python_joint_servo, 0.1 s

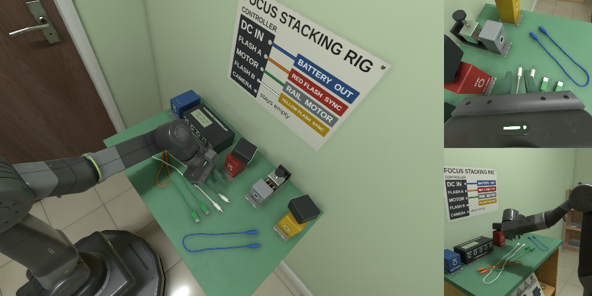R joints -4 20 90 -47 67 94, 545 -158 72, 21 -66 -73, -95 -30 0, 25. Torso joints 135. Base. Camera 303 -316 701, 46 33 -82, 70 -71 10
arm.servo_j([-0.074, 0.342, 1.569, -0.815, 1.166, 1.648])
arm.gripper.move(0.025)
torso.move(0.135)
base.move(0.000, 0.000, 0.000)

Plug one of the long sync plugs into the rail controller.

arm.servo_j([-0.070, 0.392, 1.535, -0.835, 1.235, 1.741])
